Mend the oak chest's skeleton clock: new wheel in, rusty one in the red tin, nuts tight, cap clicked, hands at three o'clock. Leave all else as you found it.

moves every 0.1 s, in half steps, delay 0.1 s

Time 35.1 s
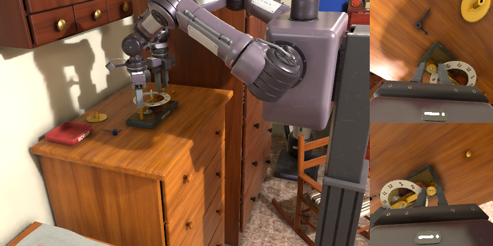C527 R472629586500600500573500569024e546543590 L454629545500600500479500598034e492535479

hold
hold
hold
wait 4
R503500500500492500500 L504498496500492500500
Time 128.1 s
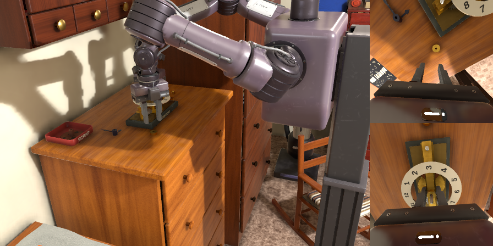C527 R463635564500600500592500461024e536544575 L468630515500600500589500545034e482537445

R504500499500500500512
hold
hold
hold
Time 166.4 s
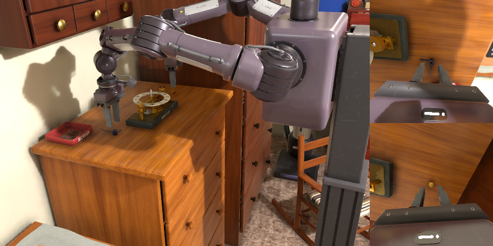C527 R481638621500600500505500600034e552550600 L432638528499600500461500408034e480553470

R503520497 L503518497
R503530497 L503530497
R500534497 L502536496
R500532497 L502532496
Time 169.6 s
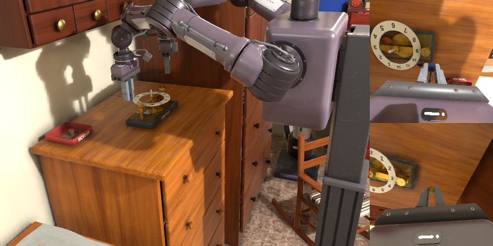C527 R477618608500600500504500600015e551539593 L447620545500600500461500408017e490541482

R502494496 L561480569e550502560
L553490557
R503500497 L541498541
L526510522
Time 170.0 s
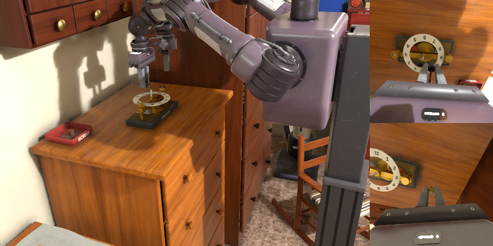C527 R476616607500600500504500600015e551538592 L459616561500600500461500408017e500540494

L514516506
L504512496
hold
hold
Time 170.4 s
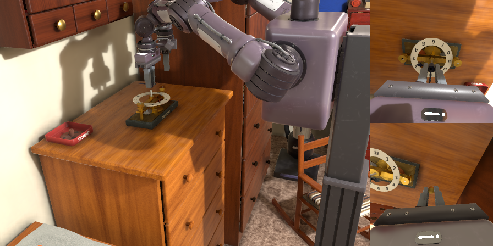C527 R476616607500600500504500600015e551538592 L463618565501600500461500408017e502542497

hold
hold
hold
hold
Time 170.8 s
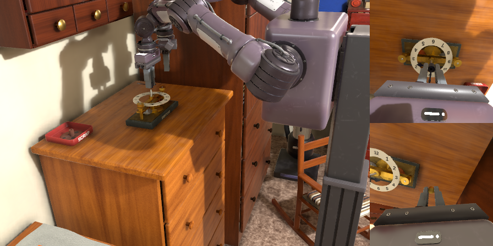C527 R477616607500600500504500600015e551538592 L463618565501600500461500408017e502542497

hold
L502500493
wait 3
L503502494
L503506494501500501500
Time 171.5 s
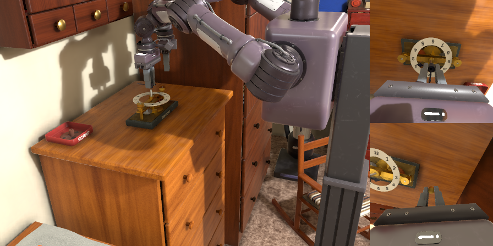C527 R476616607500600500504500600015e551538592 L463618564501600500461500408017e502542497

L503510494
L503510494
L503510494
L503510494
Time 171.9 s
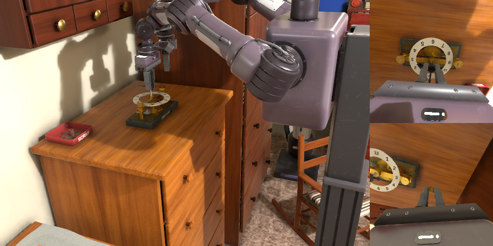C527 R476616607500600500504500600015e551538592 L463620564500600500461500408017e500542496

L503510494
L502512493
L502514493
L502514493
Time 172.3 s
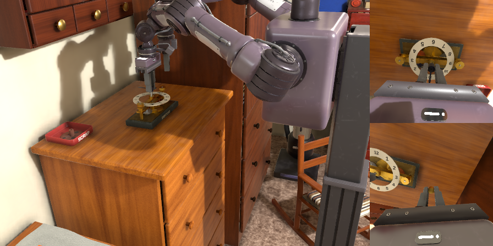C527 R477616607500600500504500600015e551538592 L463622564500600501461501408017e500543496

L502514493
L502514493
L502516493
L502518493
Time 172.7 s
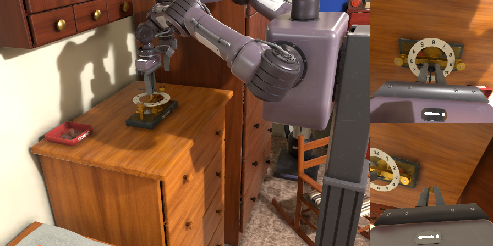C527 R477616607500600500504500600015e551538592 L463624565500600501461501408017e499544496

L502520493
L502520493
L502518493
L502516493
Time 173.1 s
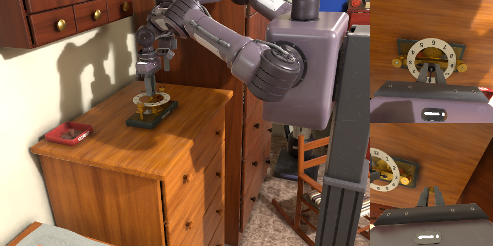C527 R477616607500600500504500600015e551538592 L463626565500600501461501408017e498545496

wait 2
L502506493
L502502493
hold
L502500493
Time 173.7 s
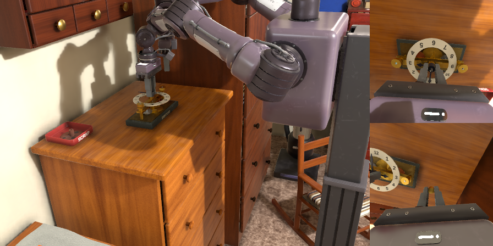C527 R477616607500600500504500600015e551538592 L463627565500600501461501408017e498546496

hold
hold
L502500493499500501511
hold
hold
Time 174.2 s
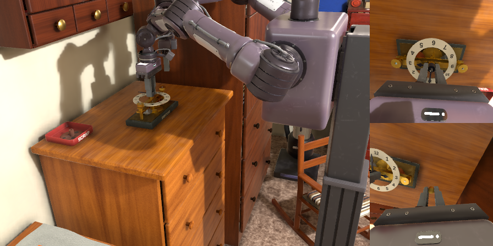C527 R476616607500600500504500600015e551538592 L463627565500600500461500408017e498545496

hold
hold
L503500494
L504492496
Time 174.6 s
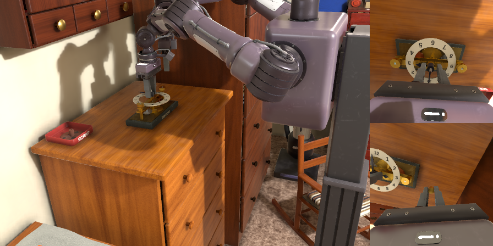C527 R476616606500600500504500600015e551538592 L462627564500600500461500408028e498545496

L504476496
L502460493
L503450489
R500498489 L507452475
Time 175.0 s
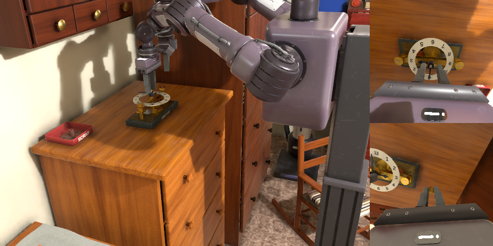C527 R476616607500600500504500600015e551538592 L463621564499600500461500408028e500543496

R495498474 L510462455
R488498451 L512472428e471456431
R479498424e474496467 L516480406e464452405
R475498406e469492458 L521484393e463464395
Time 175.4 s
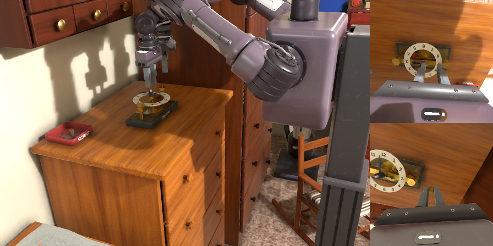C527 R474616600500600500504500600015e550538590 L465613553499600500461500408028e496534485

R474496401e466500455 L524486390e468474398
R472498403e463508455 L524488393e478482400
R472498403e462504445 L522488395499500499500e488484402
R476500413e467500444 L522488397e505476405
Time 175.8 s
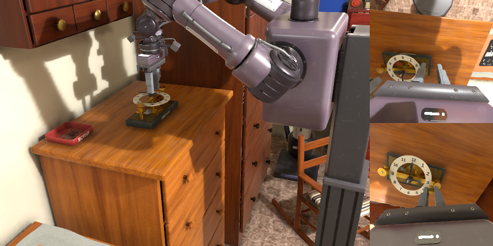C527 R468616579500600501504499600015e544536582 L469610530499600501461500408028e490527460

R480500429e472504452 L522488397e513478408
R488506451e479510468 L520488413
R495514474 L515492440
R502516493 L508496468
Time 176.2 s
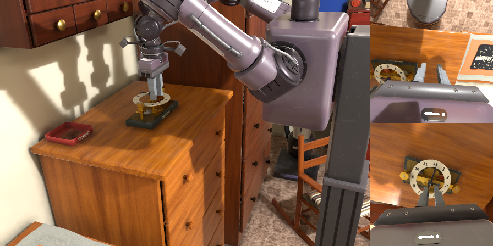C527 R463617564500600501504499600015e540536573 L473608509499600501461501408028e492523439

hold
R504502504 L504498502
hold
hold
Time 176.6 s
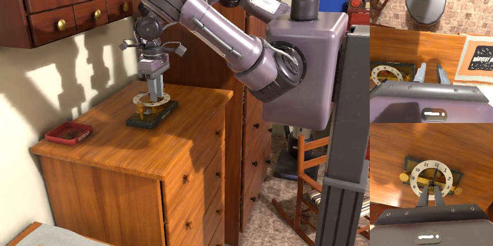C527 R463619565500600500504500600015e539537573 L474608507500600500461500408028e492523435

hold
hold
L501498504
R506500503 L503498506
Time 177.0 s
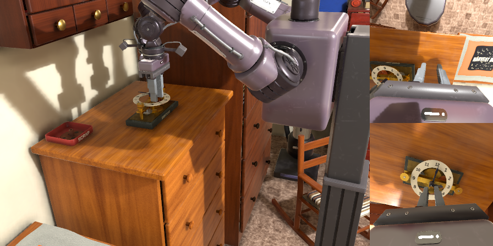C527 R463618564500600500504500600015e539537573 L474608507500600500461500408028e492523435

hold
R504498502
hold
hold
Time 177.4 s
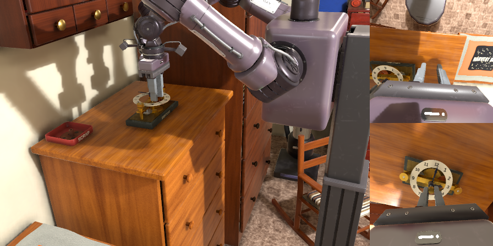C527 R463619564500600500504500600015e539537573 L474608508500600500461500408028e492523435

R504502499
R506504500
R506506500
R504508502
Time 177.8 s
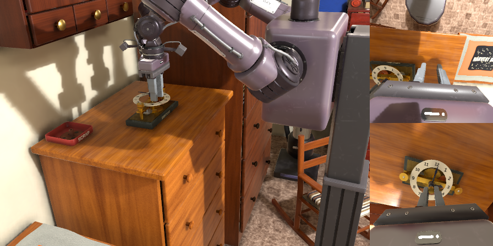C527 R464619564500600500504500600015e539537573 L474608508500600500461500408028e492523435

R504508502
R506508500
R504508499
R506508500
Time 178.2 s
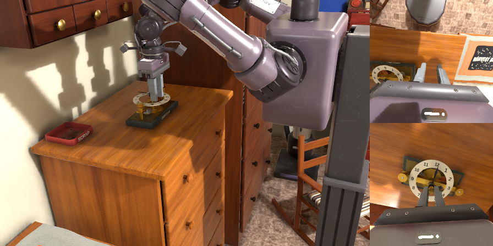C527 R463621564500600500504500600015e539538574 L474608508500600500461500408028e492523435

R506506500499500499500
hold
hold
R506500500500502500510
hold
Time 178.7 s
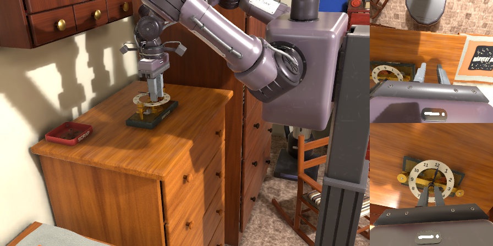C527 R463622564500600500504500600015e539539574 L474608508500600500461500408028e492523435

hold
hold
hold
hold
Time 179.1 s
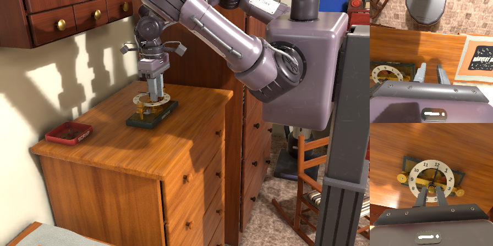C527 R464622564500600500504500600025e539539574 L474608508500600500461500408028e492523435

R503496500
R503488500
R500480500
R500476500
R503480500
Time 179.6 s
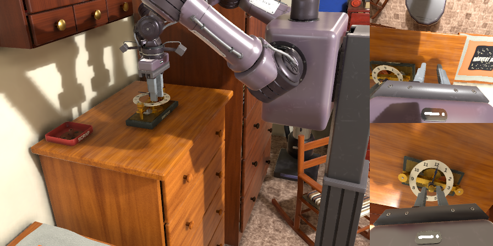C527 R463620564500600500505500600025e539538573 L474608508500600500461500408028e492523435

hold
R504496502
hold
hold
hold
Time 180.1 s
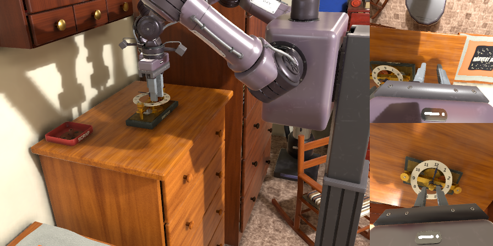C527 R463617565500600500505500600025e539537572 L474608508500600500461500408028e492523435

hold
R504500502
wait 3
R504500499500500500475
hold
hold
R504498502
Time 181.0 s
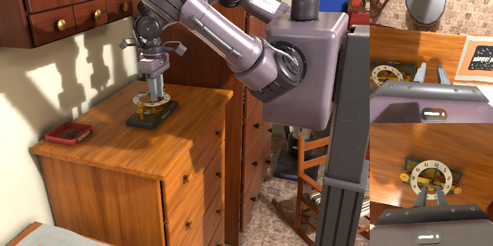C527 R463618564500600500504500600021e539537572 L474608508500600500461500408028e492523435

hold
hold
R503502500
R503508500500498500500
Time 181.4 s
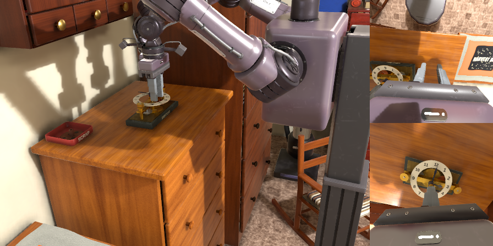C527 R463618565500600500505500600000e539537572 L474608508500600500461500408028e492523435

R504514499
R506516500
R506522500
R506528500
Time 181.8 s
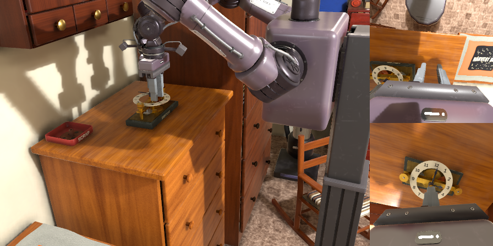C527 R463619565500600500504500600000e538538573 L474608507500600500461500408028e492523436

R506532500
hold
R506528500
R506516500
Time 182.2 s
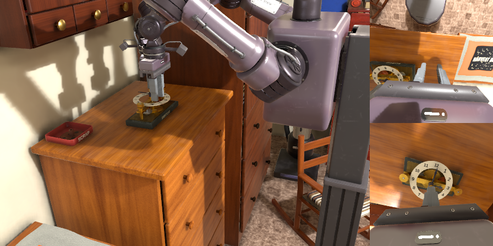C527 R463619565499600500504500600000e538538573 L474608507500600500461500408028e492523436

R506504500
R506492500
R506484500
R506484497
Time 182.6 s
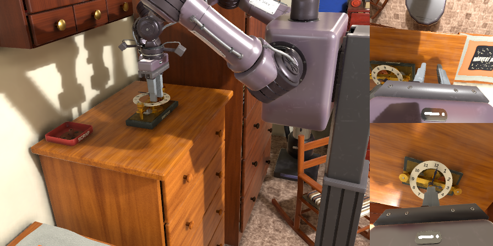C527 R463619565501600500504500600000e538538572 L473608508500600500461500408028e492523436

hold
hold
R504500502
R507500504500500500540 L501500501500500500532
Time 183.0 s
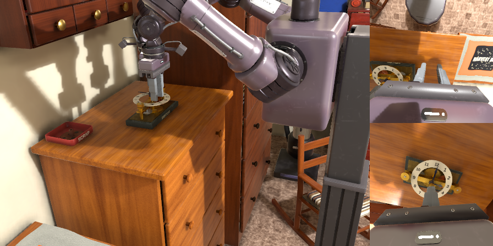C527 R463617564500600500504500600000e539537572 L474608507500600500461500408028e492523435

R518496511500500500540
R535490520500500500540
R557486535499500501540e542476551
R573484547499500501540 L506498500
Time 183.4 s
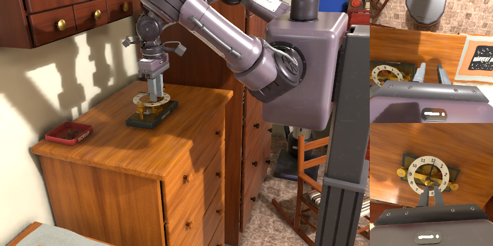C527 R468616567501600500503500600020e541536576 L473608507500600500461500408037e492523435

R583484551500500500532
R584486553
R582484552
R583484551e572488545
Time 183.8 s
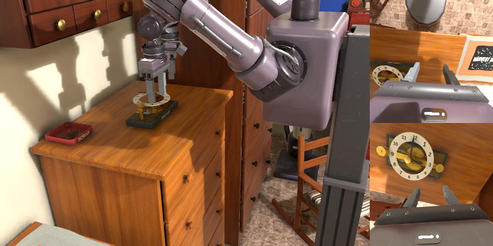C527 R485613579500600500503500600060e556530591 L474608508500600500461500408060e492523435

R583484551e574490541
R582484550e572488531
R578484548e572482518
R568488541e562490514
